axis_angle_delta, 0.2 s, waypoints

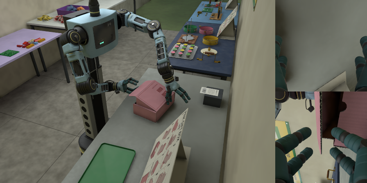R 322 30 103, 94 30 18, 19 0 -98, 29, tips 19 -22 131, 19 23 131, -19 22 131, -19 -22 131. L 632 29 100, 47 0 -88, 88 0 47, 112, tips 18 66 131, 19 -67 131, -19 -66 131, -19 67 131. Base. Camera 1048 -997 919, -47 68 -57, 83 56 -3

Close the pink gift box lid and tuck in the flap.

right position: 2.4 1.0 0.2; rotation: -0.09 -0.64 -0.77 0.3; gripper: 2.1; thumb: 0.0 0.5 0.0; index: 0.0 -0.4 0.0; middle: 0.0 -0.5 0.0; ring: 0.0 0.5 0.0
left position: 0.0 0.0 0.0; rotation: -0.12 -0.99 0.01 0.1; thumb: 0.0 -0.1 0.0; index: 0.0 -0.1 -0.1; middle: 0.0 -0.1 0.0; ring: 0.0 0.0 0.0
base: 0.0 0.0 0.0
